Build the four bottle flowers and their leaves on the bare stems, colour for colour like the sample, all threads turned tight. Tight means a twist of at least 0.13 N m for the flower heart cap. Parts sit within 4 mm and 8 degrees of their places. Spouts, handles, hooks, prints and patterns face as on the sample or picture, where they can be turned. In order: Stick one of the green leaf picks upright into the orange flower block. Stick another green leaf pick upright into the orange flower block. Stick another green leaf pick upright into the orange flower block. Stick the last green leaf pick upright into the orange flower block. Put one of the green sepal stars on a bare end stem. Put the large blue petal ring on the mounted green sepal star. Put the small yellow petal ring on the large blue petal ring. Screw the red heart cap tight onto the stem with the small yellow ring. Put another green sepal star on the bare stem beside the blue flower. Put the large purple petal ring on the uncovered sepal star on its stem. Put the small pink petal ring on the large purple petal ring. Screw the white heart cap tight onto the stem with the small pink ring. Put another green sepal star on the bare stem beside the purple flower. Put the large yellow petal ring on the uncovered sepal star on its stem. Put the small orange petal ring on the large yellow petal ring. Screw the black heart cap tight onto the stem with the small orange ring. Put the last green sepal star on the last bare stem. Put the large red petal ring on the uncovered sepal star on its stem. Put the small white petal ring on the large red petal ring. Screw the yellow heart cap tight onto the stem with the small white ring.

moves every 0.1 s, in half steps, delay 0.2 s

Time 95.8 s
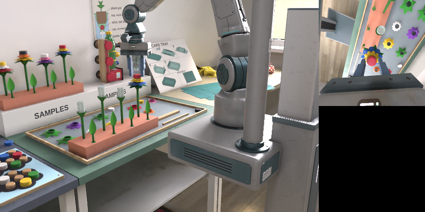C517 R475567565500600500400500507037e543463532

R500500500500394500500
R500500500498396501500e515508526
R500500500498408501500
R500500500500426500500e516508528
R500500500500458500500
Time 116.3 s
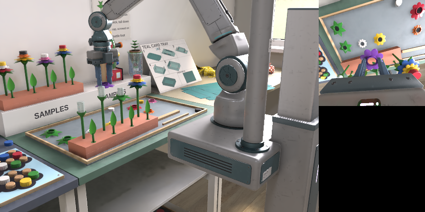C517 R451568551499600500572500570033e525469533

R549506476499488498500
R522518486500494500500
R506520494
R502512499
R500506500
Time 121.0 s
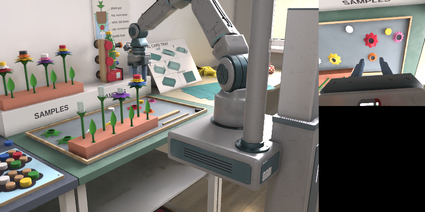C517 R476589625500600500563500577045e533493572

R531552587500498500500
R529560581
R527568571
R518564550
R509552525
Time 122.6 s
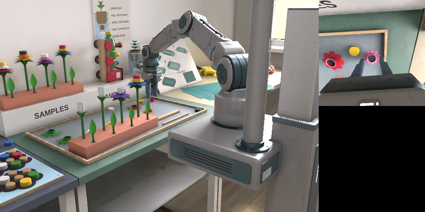C517 R486614654500600500560500580045e533521588

R500510500500470500500
R500508500500470500500
R500508500500474500500
R500512500500484500500
R500516500
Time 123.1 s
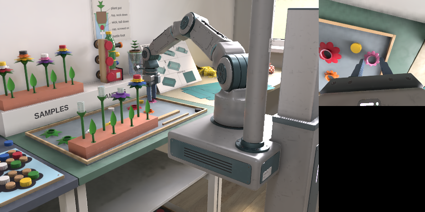C517 R486617654500600500536500593045e534523589

hold
hold
R500500500500500500486
hold
hold
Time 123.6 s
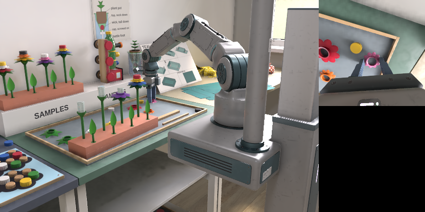C517 R486619654500600500535500594033e534524589

hold
R500498500
R499486498500500500497
R498466497
R493442478500508500500
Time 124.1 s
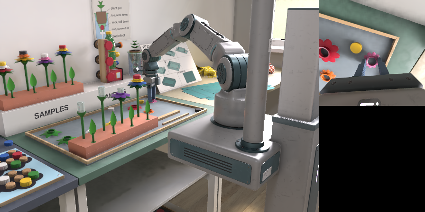C517 R486618654500600500535500594033e534523589

R485428459500516500500
R477426439500518500500
R473434425500520500500
R471440419500520500500e498424453
R470442417500520500500e498432453
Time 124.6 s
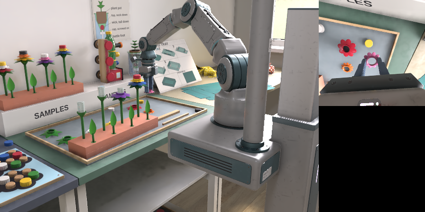C517 R482600642500600500547500588033e534504580

R469446415499520498500
R469448413499520498500
R470452410500520500500
R470454410500520500500
R470454410498520501500
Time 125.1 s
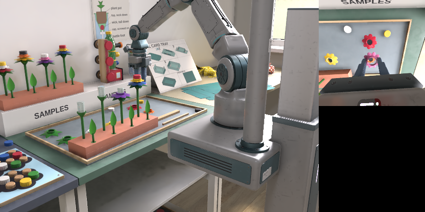C517 R473586618500600501563499578033e532486565

R470456410498520501500
R472458409499520498500
R472460406499520498500
R472462406500520500500
R474464405500520500500
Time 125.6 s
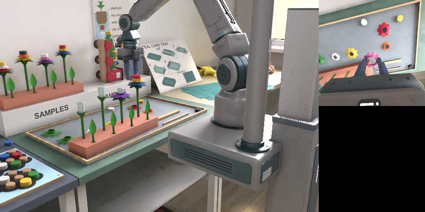C517 R465574592500600500577500564033e530474549

R476468404500520500500
R479472402500520500500
R482476399497520499500e507478455
R485484400497520499500e507482460
R495502405500520500500
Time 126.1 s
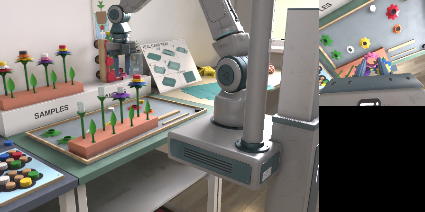C517 R459565565500600500588500548033e531466533

R507516412500518500500
R511524443500512500500
R508528476500506500500
R503524493
R501514497
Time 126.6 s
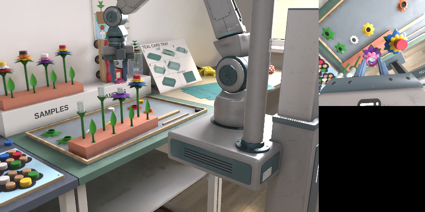C517 R460569547500600501593500536033e532464526

R500508500
hold
R500502500
hold
hold
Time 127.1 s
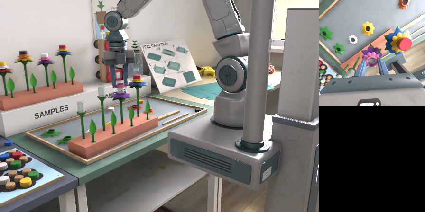C517 R460572546500600500593500536033e531464526

hold
R502508499
R502516499
R502524499
R500526500
R500518500
hold
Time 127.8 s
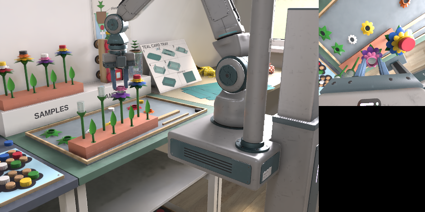C517 R460577546500600500593500536033e529465528

hold
hold
R500500500498500501506
hold
hold
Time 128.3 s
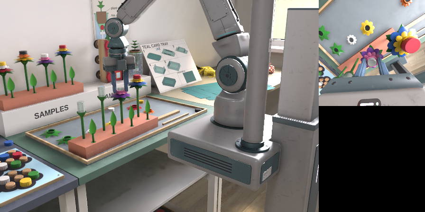C517 R460577546500600500593500536033e529466528

hold
hold
hold
R500492500
R501476502
R493470512502498499500
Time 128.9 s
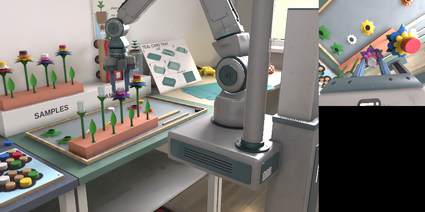C517 R460577546500600500593501536039e529465528

R481476529502494499500
R470494553501488502500
R468514578502484503500
R472528592504482502500
R477536596504482502500
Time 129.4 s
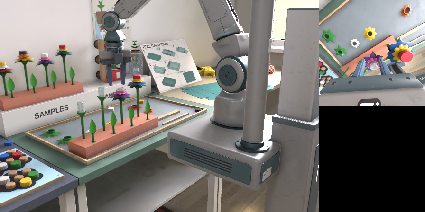C517 R454574560499600501589501545039e527468533

R480538594505482504500
R485540594505482504500e484542563
R486544592505482504500
R486548592505482504500
R484550589505482504500
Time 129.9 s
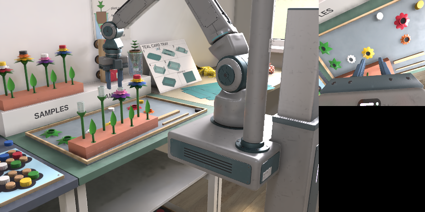C517 R450584583496600505581501558039e520479550

R483552587505482504500
R482554586503482505500
R480556582505482504500
R475558576505482504500
R468562568504482502500
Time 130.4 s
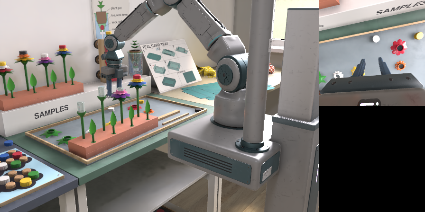C517 R445599607492599507570501571039e515496565

R471558550504486502500
R483546525
R493528507
R497514499
R499506498
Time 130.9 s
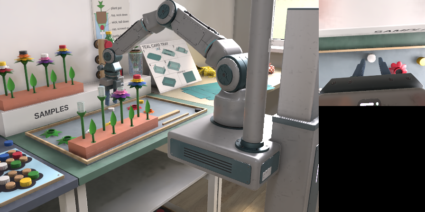C517 R439612619490599509563500578039e510511572

R500504500
hold
hold
hold
hold
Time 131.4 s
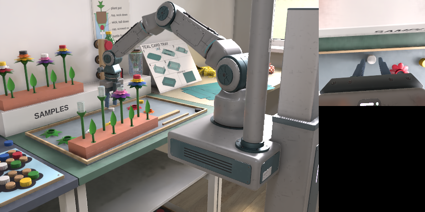C517 R439613619489599509563500578039e510512572

R499518498
R501534497
R501528497
R500508500
hold
hold
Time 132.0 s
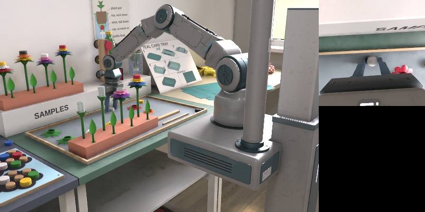C517 R439618618489599509563500578039e509514573

R500500500500498500484
hold
hold
hold
R500498500
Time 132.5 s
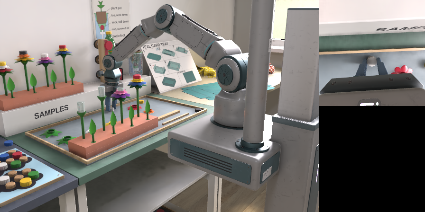C517 R439618618489599509562500578029e509514573

R502484499500500500493
R504466495500500500504
R516448477
R529436457e536428479
R533430440
R531430430
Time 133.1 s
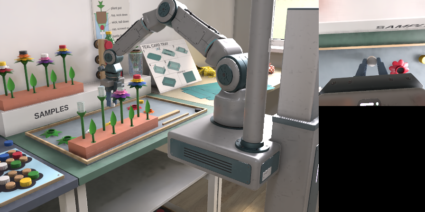C517 R443606612489599509562500578029e513504570

R526434423
R524436420
R520438418
R518438417
R518440417
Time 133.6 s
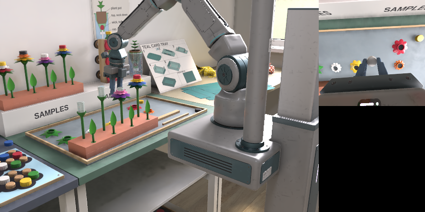C517 R449590593489599509562500578029e522483556

R519442416
R517444413
R517446413
R516450411
R519456411
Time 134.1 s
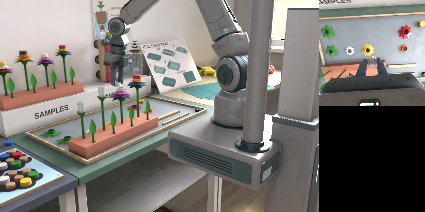C517 R454574569489599509562500578029e530468538

R521468412
R523482418
R517500446
R510516475
R503520491
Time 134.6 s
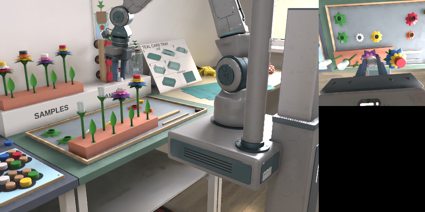C517 R460567547489599509562500578029e538461523

R501514497
hold
R501504502
hold
hold
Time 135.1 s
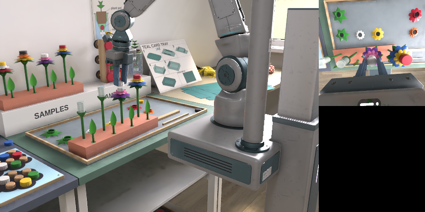C517 R460570546489599508562500578029e537462524

hold
R498506501501502502500
R498514501
R500516500
R501512502500502500500
R501506502500516500500
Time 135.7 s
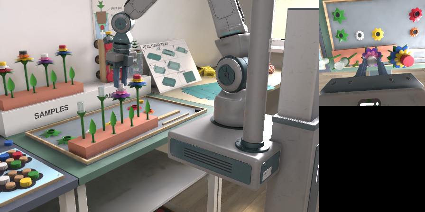C517 R460573546489599509563500578029e536462525

R500504500500530500500
R500504500500536500500
R500504500500534500500
R501504502500522500500
hold
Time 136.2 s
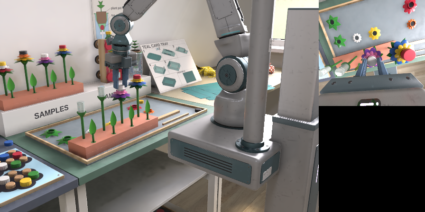C517 R460573547491599511580500561029e534462523

hold
R500500500
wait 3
R500500500500500500511
hold
hold
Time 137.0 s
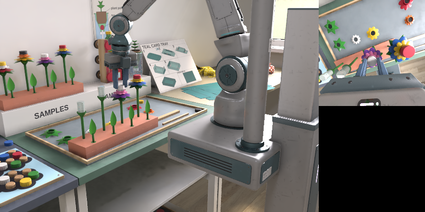C517 R460573547491599512582500558040e534462523

R500502500498492497500
R500502500494482494500
R500500500490476492500
R500498500489472490500
R500498500489472490500
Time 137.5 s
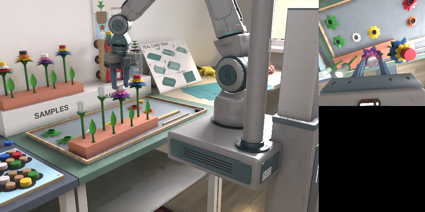C517 R460574546494600507575500567040e533463526

R500500500492472491500
R500500500494460494500
R500500500499442498500
R500498500500420500500
R502500499498404501500
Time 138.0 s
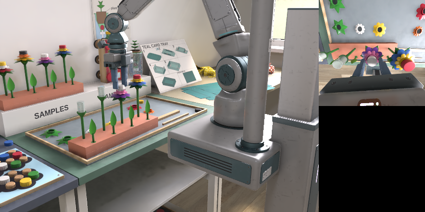C517 R460573546500600500538500593040e532465531

R501500502498398501500
R501500502500396500500e511510531
R500500500500396500500
R500500500500396500500
R500500500500396500500
